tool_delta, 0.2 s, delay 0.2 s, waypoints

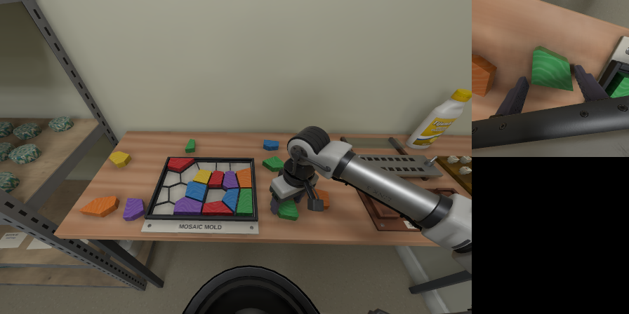R 145 474 280, -1 100 0, -90 -1 -44, 72. Base. Camera 502, 0 71 70, 100 0 0

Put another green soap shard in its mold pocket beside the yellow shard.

R500500501501500499484 B500500500
